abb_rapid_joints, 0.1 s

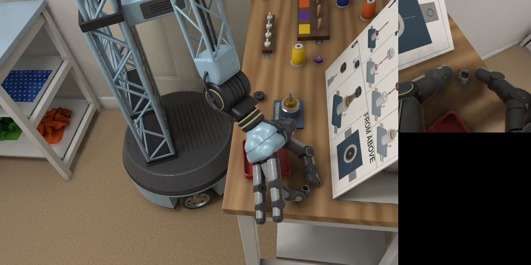R joints 82 48 4 110 -25 -33 89, 280 -794 25, 39 -71 -60, -82 -55 12, 33, tips 0 -30 176, 30 120 161, 0 27 178, -30 123 159. Torso joints 524. Camera 74 -1185 767, 1 65 -76, 96 -22 -17
MoveAbsJ [82.4,48.4,3.9,110.4,-24.7,-32.6,88.7], vmax, fine, tool0;
g_MoveTo 33.5;
Set_thumb [0.0,-30.2,175.6];
Set_index [30.3,119.9,161.2];
Set_middle [0.0,26.6,178.0];
Set_ring [-30.3,123.0,158.5];
Set_torso [523.9];

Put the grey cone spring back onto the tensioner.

MoveAbsJ [81.9,48.8,3.4,110.4,-24.0,-33.1,88.0], vmax, fine, tool0;
g_MoveTo 33.2;
Set_thumb [0.0,-29.6,175.7];
Set_index [30.3,124.6,156.1];
Set_middle [0.0,27.1,177.9];
Set_ring [-30.3,125.4,156.2];
